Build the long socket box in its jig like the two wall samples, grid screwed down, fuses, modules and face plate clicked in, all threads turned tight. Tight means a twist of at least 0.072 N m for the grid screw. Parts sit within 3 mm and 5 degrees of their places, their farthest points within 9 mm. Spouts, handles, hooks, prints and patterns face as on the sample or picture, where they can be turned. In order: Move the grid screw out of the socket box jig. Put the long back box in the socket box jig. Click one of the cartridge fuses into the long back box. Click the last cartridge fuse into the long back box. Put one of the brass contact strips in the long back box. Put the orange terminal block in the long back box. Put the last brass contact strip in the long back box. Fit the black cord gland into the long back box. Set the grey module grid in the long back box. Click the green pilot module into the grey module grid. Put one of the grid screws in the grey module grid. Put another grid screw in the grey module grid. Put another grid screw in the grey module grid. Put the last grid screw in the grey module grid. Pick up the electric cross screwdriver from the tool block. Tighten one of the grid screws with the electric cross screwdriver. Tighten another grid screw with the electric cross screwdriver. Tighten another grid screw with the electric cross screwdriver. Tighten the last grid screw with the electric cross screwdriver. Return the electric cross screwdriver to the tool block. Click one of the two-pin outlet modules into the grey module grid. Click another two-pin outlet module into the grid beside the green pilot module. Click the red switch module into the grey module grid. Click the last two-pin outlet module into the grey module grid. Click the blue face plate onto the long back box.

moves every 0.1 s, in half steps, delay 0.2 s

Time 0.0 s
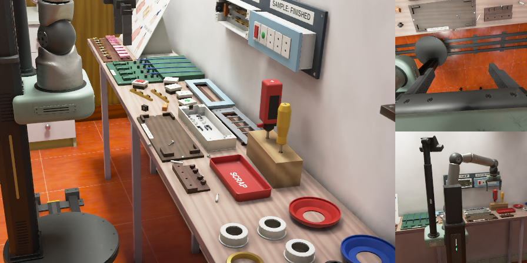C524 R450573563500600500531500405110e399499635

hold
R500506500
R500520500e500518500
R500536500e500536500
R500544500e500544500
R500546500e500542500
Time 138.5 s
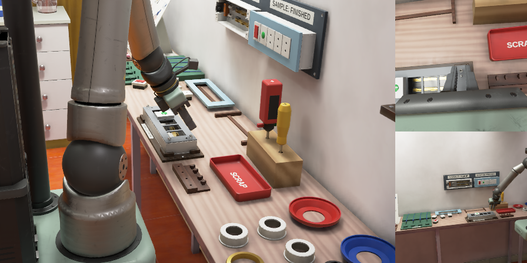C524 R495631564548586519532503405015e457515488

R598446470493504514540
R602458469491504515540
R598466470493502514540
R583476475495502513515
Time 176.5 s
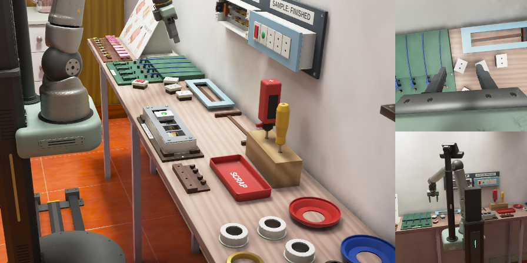C524 R477608709530595509529500404060e414513635

hold
hold
R499506498499486503500
R497514499497472508500
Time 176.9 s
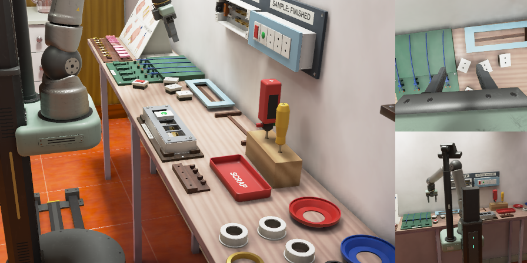C524 R476608711530595509529500404060e413513638

R497524497494458511500
R496530495493448514500
R496534495493444514500
R497538497490442513500
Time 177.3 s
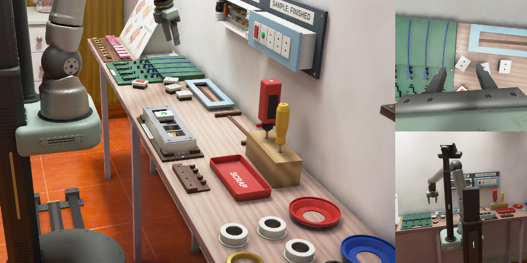C524 R475612710521597512552499415060e415514638

R497544497487442510500
R496550495487442510500
R496562495486442508500
R497572497485446506500
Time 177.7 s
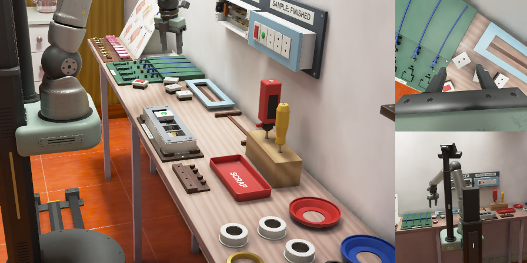C524 R475620710508599510580500441060e423516641

R497574497489458505500
R497572497493472503500
R498552496496486500500
R500530500
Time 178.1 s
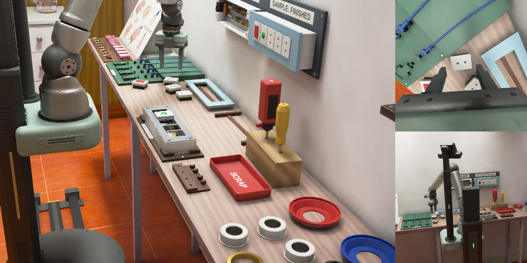C524 R474637709500600501598500479060e433522648

R500512500
hold
hold
R500510500
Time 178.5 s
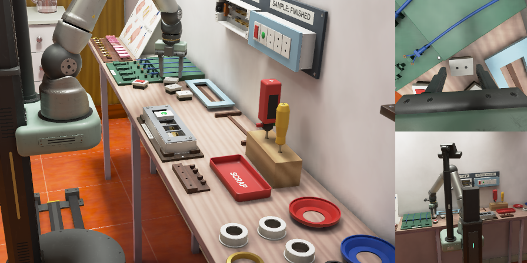C524 R474643709500600500598500483060e437525651

R502522499
R502522499
R500514500
R500506500
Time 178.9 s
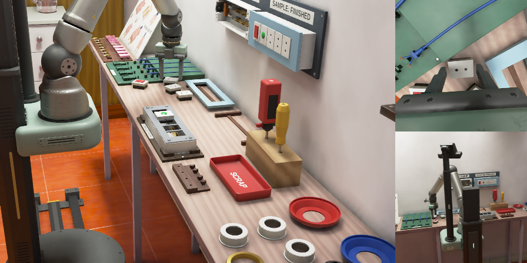C524 R474646709500600500598500482060e438526652

R500502500
R500500500500498500477
hold
R500500500
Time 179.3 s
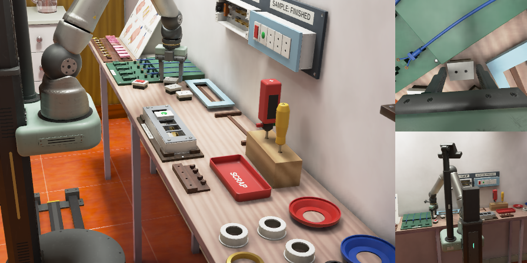C524 R474647709500600500598500483060e439527653

hold
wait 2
R500484500
R500468496
R502458478501498502500
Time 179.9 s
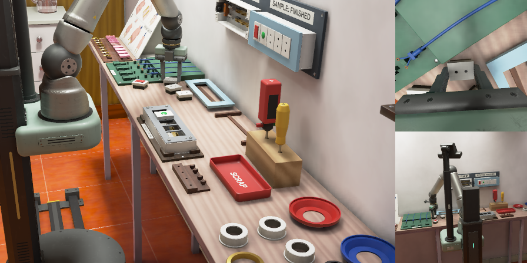C524 R474647709500600500599500483049e439527653

R503458454501496502500
R503460419503492501500
R505466392503488501500
R507474380503486501500
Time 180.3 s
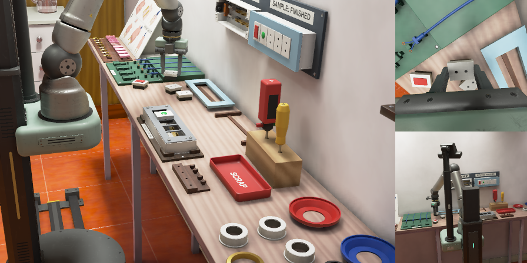C524 R474639703500600500599501485049e435522646

R508482378501486502500
R507486376502486504500
R508488378502486504500
R506490378501486502500
